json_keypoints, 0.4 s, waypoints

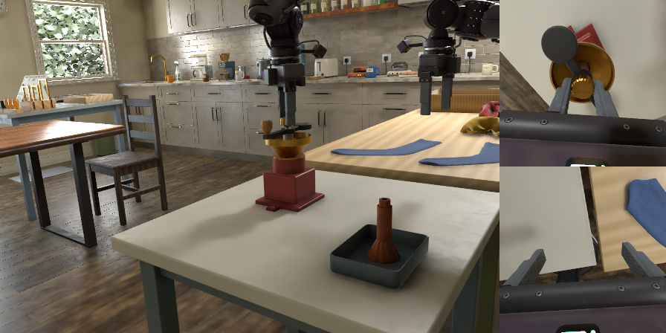R 416 -153 996, 0 0 -100, 0 -100 0, 110. L 635 134 996, 0 0 -100, -87 49 0, 31. Base. Camera 21 873 1127, 69 -68 -24, -71 -70 -6
{"right": {"points": [416.6, -153.2, 1116.3, 416.4, -88.2, 996.3, 416.4, -218.2, 996.4]}, "left": {"points": [635.4, 134.1, 1115.6, 613.1, 146.5, 995.6, 657.9, 121.5, 995.6]}, "base": [0.0, 0.0, 0.000]}

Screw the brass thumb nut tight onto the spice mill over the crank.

{"right": {"points": [416.4, -153.2, 1116.4, 416.3, -88.2, 996.4, 416.3, -218.2, 996.4]}, "left": {"points": [636.2, 133.8, 1115.2, 632.9, 153.7, 995.1, 639.1, 113.6, 995.2]}, "base": [0.0, -0.2, 0.000]}
